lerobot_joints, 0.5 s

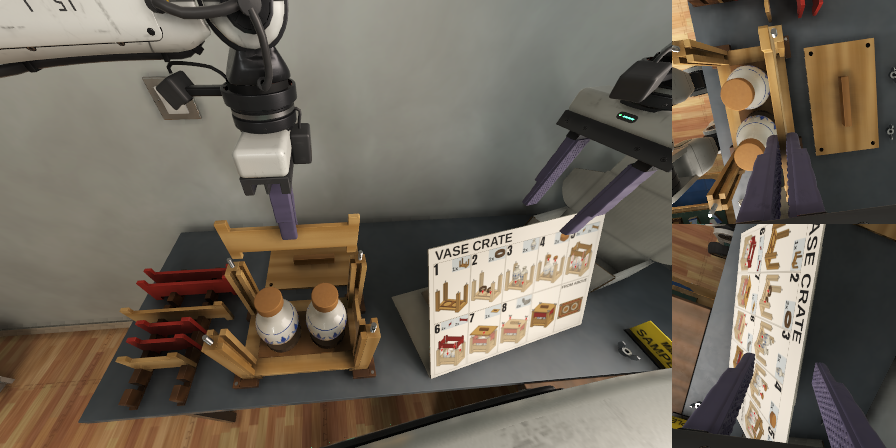R joints 147 82 -122 112 106 -110 -63, 340 -421 327, 0 0 -100, 100 6 0, 60. L joints 116 13 -95 93 -65 90 -19, 403 4 317, 0 0 -100, 99 -13 0, 7. Torso joints 389. Base. Head -12 46. Camera 149 -18 579, 68 -14 -72, -21 -98 0
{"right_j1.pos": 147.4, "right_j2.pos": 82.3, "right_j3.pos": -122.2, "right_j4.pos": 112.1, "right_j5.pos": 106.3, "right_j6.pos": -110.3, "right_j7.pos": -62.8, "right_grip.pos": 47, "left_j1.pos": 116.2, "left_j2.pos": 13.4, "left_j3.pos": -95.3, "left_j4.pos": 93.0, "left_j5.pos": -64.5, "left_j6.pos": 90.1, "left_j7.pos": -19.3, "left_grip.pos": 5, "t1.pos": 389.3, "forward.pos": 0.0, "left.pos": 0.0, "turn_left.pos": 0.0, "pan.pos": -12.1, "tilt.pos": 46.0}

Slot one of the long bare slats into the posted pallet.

{"right_j1.pos": 147.4, "right_j2.pos": 82.4, "right_j3.pos": -122.2, "right_j4.pos": 112.2, "right_j5.pos": 106.3, "right_j6.pos": -110.2, "right_j7.pos": -62.8, "right_grip.pos": 47, "left_j1.pos": 114.1, "left_j2.pos": 13.9, "left_j3.pos": -96.6, "left_j4.pos": 95.2, "left_j5.pos": -66.8, "left_j6.pos": 87.4, "left_j7.pos": -18.3, "left_grip.pos": 0, "t1.pos": 389.4, "forward.pos": 0.0, "left.pos": 0.0, "turn_left.pos": 0.0, "pan.pos": -12.1, "tilt.pos": 46.0}
